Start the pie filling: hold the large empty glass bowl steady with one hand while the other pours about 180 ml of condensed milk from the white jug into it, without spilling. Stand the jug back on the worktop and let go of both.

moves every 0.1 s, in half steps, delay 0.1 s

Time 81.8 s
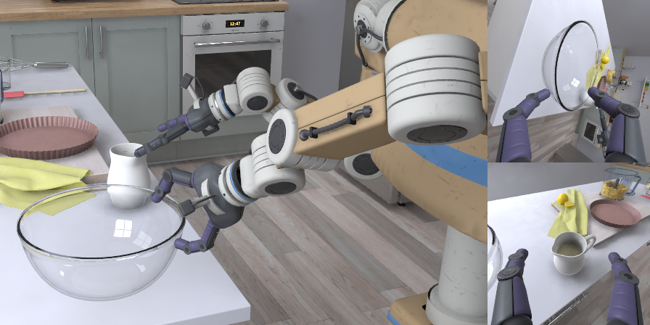C522 R458626581415550516519500598126t500426646i500574647e567628579 L475623486437560549452420536060t500539646i500462646e547549413

R500512500500498504500 L502508501t500499500i500501500
R495530502500496509500t500503500i500497500 L498522504t500495500i500508500e495530507
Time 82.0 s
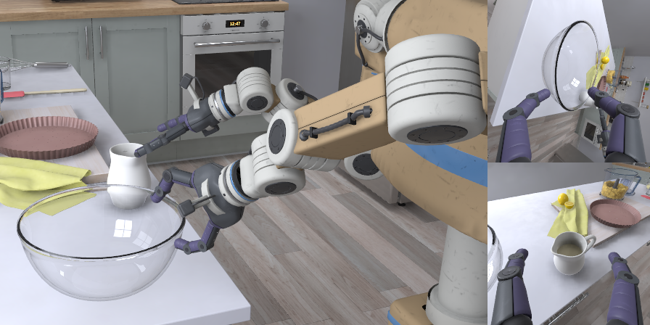C522 R457628581414549515518501598126t500426646i500574647e568628578 L475624486437560549452420536060t500539646i500462646e547550413

R490550507502492516500t500507502i500489503 L497536507i500505500e493552506
R487564510503490523500t500504500i500496500e524500491 L496544509t500495500i500505500e497560507
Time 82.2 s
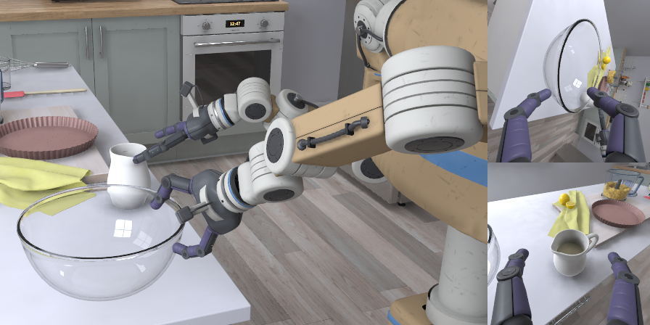C522 R456633582412545513515501599124t500429647i500570648e572629576 L474628487437560549452420536052t500535646i500467646e546555414

R482570512504488530500t500503499i500497499e531498490 L494542508t500495500i500504500e497552512
R480564511505488533500t500502499i500499498e512496492 L495534507t500495500i500505500
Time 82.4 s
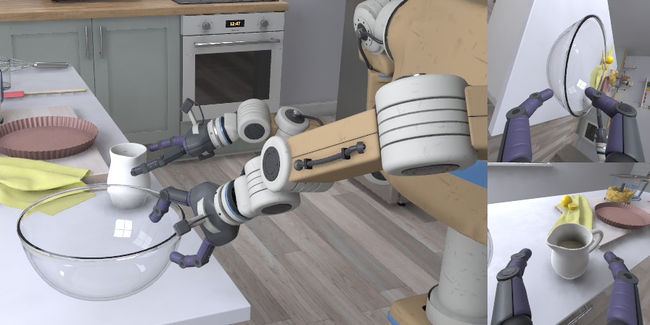C522 R453641583407535510511501599119t500431647i500567648e575629575 L473633488437560549452420536048t500533646i500468646e546561415

R479556508502488529500t500503499i500498499 L497530503t500495500
R477544503501490522500t500504500i500496500 L499522502t500493499i500510498e500530509
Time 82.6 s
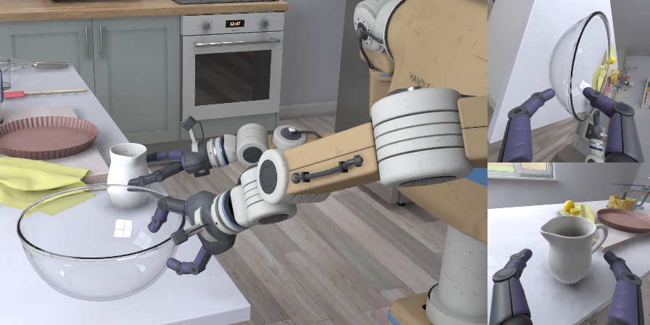C522 R450647584403524506506500600115t500433646i500565647e575629575 L473637489437560549452420536042t500529646i500471646e546564416

R478528501502494514500t500504500i500495500 L500510500t500499500i500501500
R482514501501498507500t500504500
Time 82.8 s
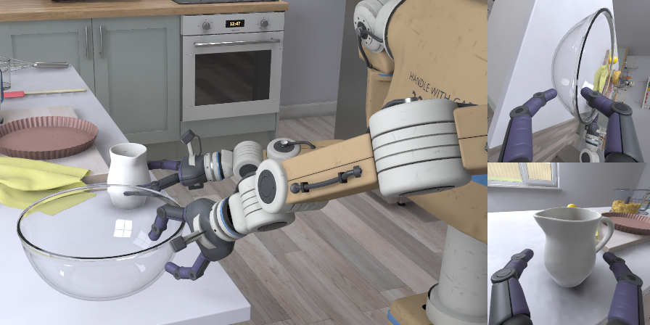C522 R447651585402519504504500600110t500436646i500563647e572629575 L472639489437560549452420536034t500526645i500476646e546566416

R491506500
R498500499t500500501i500497501 L504496500
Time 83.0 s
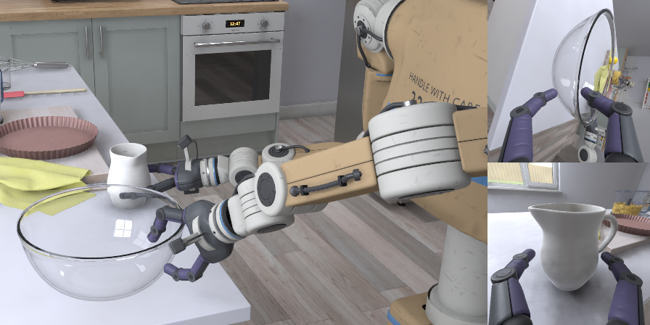C522 R446652585402517504504500600106t500438646i500561647e571629575 L472639489437560549452420536038t500528646i500473646e546566416

Rt500507502i500485502
Rt500502501i500495501
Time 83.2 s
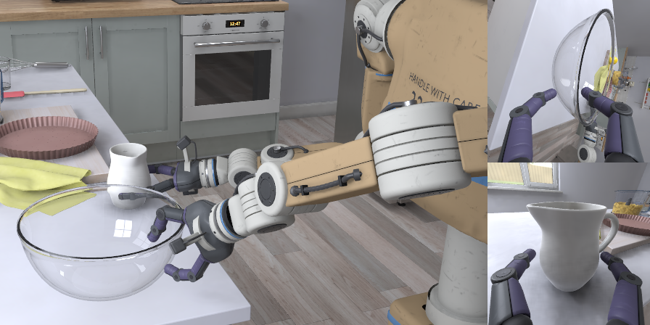C522 R446652585402518504504500600100t500439647i500556648e570629575 L472639489437560549452420536039t500528646i500473646e546566416

Rt500509500i500488500
Rt500497498i500508498
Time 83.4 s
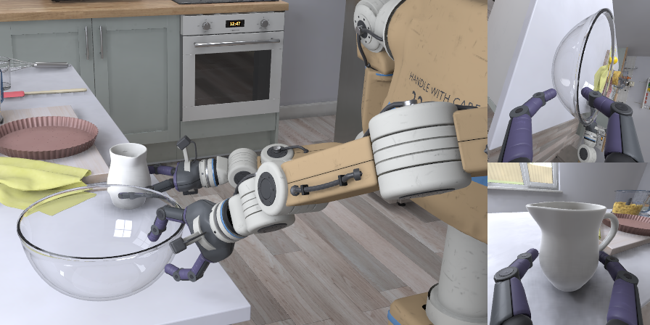C522 R446652585402518504504500600093t500443647i500553648e570629575 L472639489437560549452420536039t500528646i500473646e546566416

R502496496i500510498
Rt500495499i500511498
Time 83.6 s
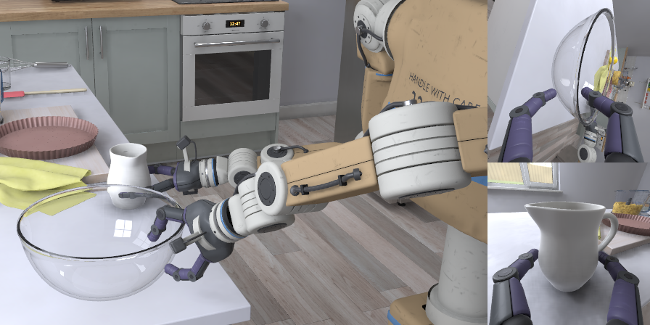C522 R446652585402518504504500600100t500441646i500558647e570629575 L472639489437560549452420536039t500528646i500473646e546566416

Ri500503500
R503496499
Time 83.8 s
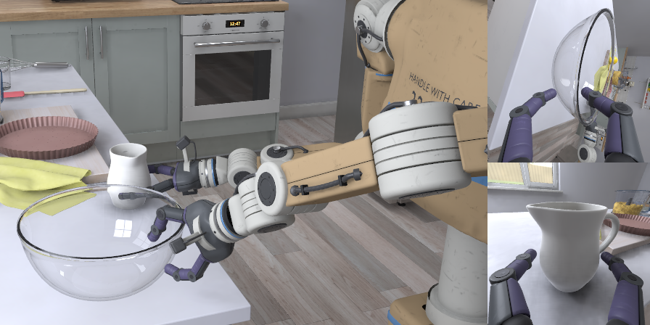C522 R446652584402518504504500600105t500439646i500561647e570629575 L472639489437560549452420536039t500528646i500473646e546566416

hold
Ri500499500
Rt500514500i500488500 Lt500495500i500504500
Rt500513500
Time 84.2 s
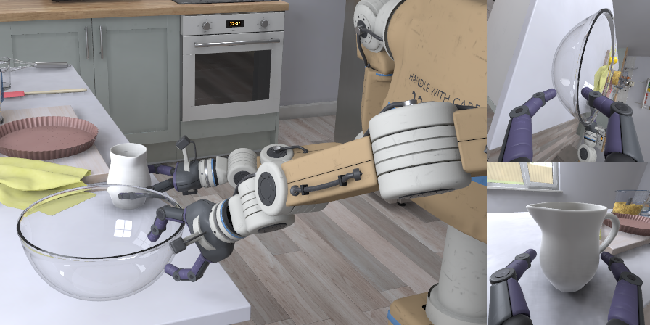C522 R446652584402518504504500600098t500443646i500558647e570629575 L472639489437560549452420536037t500527646i500473646e546566416

Rt500509500i500488500 Li500505500
Rt500497501i500494501 Lt500496500i500504500
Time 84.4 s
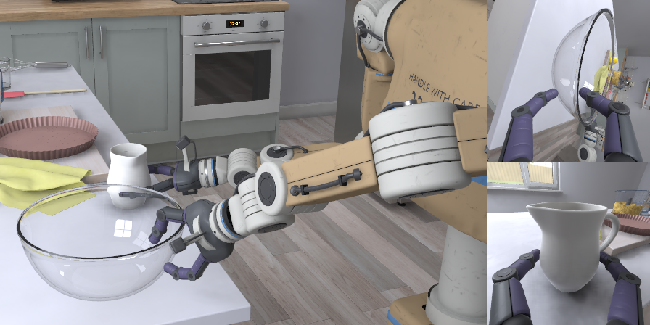C522 R446652584402518504504500600087t500449646i500553647e570629575 L472639489437560549452420536031t500524646i500476646e546566416

Rt500508501i500478500 Lt500496500i500504500
Rt500521499i500463495 Lt500496500i500504500
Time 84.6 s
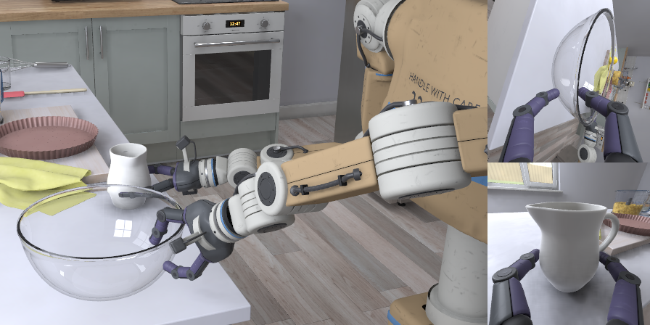C522 R446652585402518504504500600087t500447647i500551647e570629575 L472639489437560549452420536026t500521646i500479646e546566416

Rt500526498i500460493 Lt500501500i500504500
Rt500530496i500457491 Lt500501500i500504500
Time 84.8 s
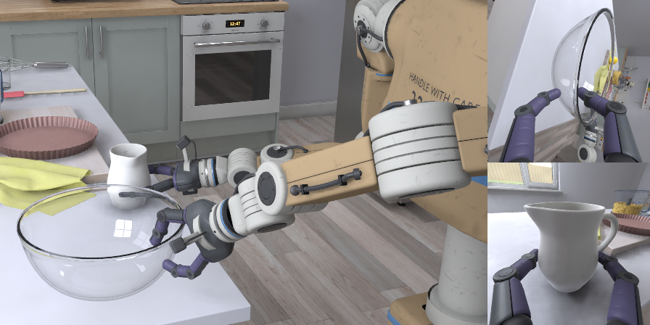C522 R446652585402518504504500600084t500449647i500549647e570629575 L472639489437560549452420536023t500521646i500481646e546566416

Rt500530496 Li500504500
Li500504500
Li500504500
Li500504500
